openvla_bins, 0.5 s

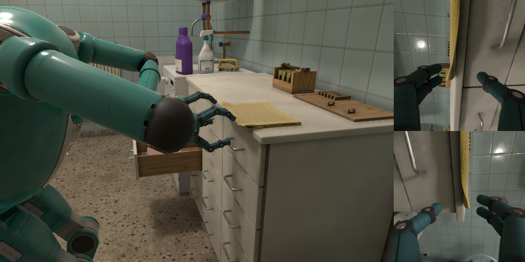R 87 -4 827, 97 3 25, 10 -95 -31, 58, tips 0 -38 145, 12 37 146, -12 37 146. L 46 -69 1006, 97 4 25, -12 95 30, 58, tips 0 38 145, 12 -37 147, -12 -37 147. Base. Camera 1133, -1 -94 -34

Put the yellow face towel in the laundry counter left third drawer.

145 124 136 127 127 131 116 128 128 128 128 128 128 128 128 128 145 126 134 127 127 131 117 128 128 128 128 128 128 128 128 128 128 128 128
